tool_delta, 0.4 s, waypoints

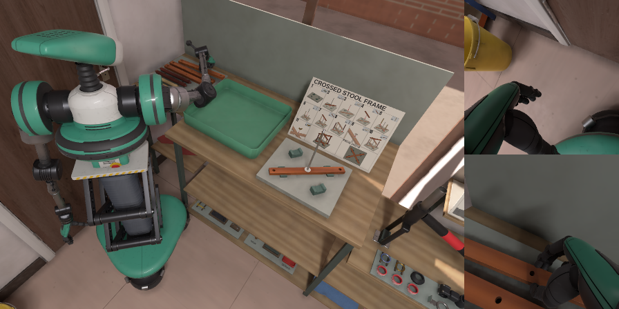R -125 944 1534, -26 95 18, 56 0 83, 24, tips 15 24 124, 24 63 125, 8 63 125, -10 40 63, -21 39 57. L -778 1508 702, 45 88 14, 70 -45 55, 96, tips 15 12 123, 21 -106 124, 4 -106 125, -13 -107 122, -28 -104 102. Base. Camera 1829, 4 75 66, 100 -6 0

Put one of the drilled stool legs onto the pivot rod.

R523489426499500498485t503532488i497485494m498482492r500500496l500501496 L500500500 B500500500
